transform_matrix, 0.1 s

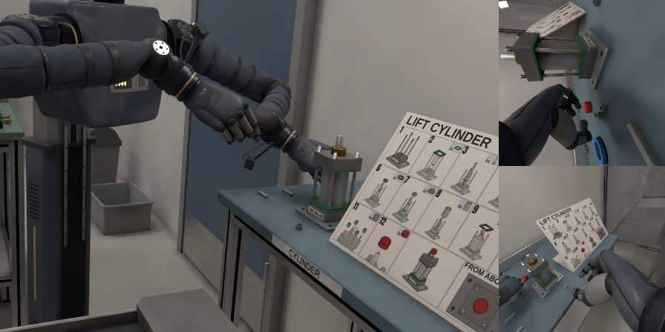R 495 -64 205, 12 69 -71, 99 -17 0, 12, tips 15 28 125, 15 66 126, 6 43 74, -10 40 66, -21 39 59. L 535 274 42, 38 64 -67, -90 44 -9, 13, tips 17 -27 106, 17 -67 108, 6 -43 74, -10 -40 66, -22 -39 60. Base. Camera 1055 -956 427, -51 82 -26, 84 54 9
right matrix: 0.116 0.986 0.122 0.495 0.699 -0.168 0.695 -0.064 0.705 0.005 -0.709 0.205; gripper: 0.012; thumb: 0.015 0.028 0.125; index: 0.015 0.066 0.126; middle: 0.006 0.043 0.074; ring: -0.010 0.040 0.066; little: -0.021 0.039 0.059
left matrix: -0.235 -0.896 0.377 0.535 -0.630 0.435 0.643 0.274 -0.740 -0.086 -0.667 0.042; gripper: 0.013; thumb: 0.017 -0.027 0.106; index: 0.017 -0.067 0.108; middle: 0.006 -0.043 0.074; ring: -0.010 -0.040 0.066; little: -0.022 -0.039 0.060
base: 0.000 0.000 0.000

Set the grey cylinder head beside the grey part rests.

right index: 0.015 0.067 0.126; middle: 0.006 0.044 0.074
left matrix: -0.246 -0.888 0.388 0.535 -0.626 0.451 0.636 0.273 -0.740 -0.086 -0.667 0.032; index: 0.017 -0.066 0.108; little: -0.021 -0.039 0.060
